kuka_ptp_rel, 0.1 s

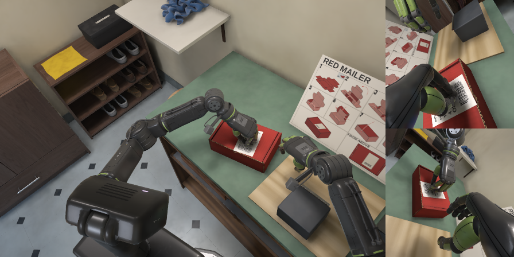R joints 88 60 -74 105 101 -55 -18, 509 -173 173, 19 14 -97, 49 85 22, 52, tips 15 13 124, 21 80 125, 4 80 125, -13 80 122, -27 83 109. L joints 73 21 -60 76 87 -75 -34, 546 9 89, 4 -1 -100, -15 99 -2, 0, tips 13 -41 122, 21 -49 125, 4 -49 125, -13 -51 121, -28 -53 109. Torso joints 316. Base. Camera 16 -304 1025, 41 45 -79, 56 -81 -17

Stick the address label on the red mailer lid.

R: GRIP(51.9)
L: PTP_REL {A1 -0.54, A2 0.83, A3 -0.05, A4 2.60, A5 -0.59, A6 0.35, A7 1.56}
